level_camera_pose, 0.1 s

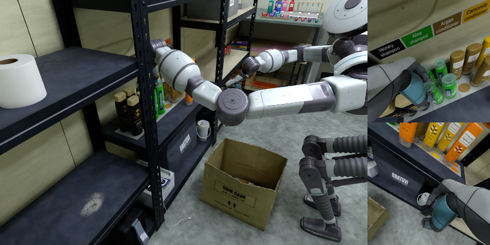R 334 761 1444, 13 99 -7, -87 15 46, 42, tips 21 27 153, 30 89 155, 6 89 154. L -173 540 1164, 21 97 12, 88 -13 -46, 24, tips 22 -36 153, 30 -81 154, 5 -81 154. Base. Camera 1339, 0 55 83, 100 0 0
R584690611513599493413515546042t500500500i500500500m500500500 L457635541521597512588487454024t500500500i500500500m500500500 B500500500

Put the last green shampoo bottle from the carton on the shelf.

Rt500499500 L457637541521597511588486455009t503471490i499522493m501512495
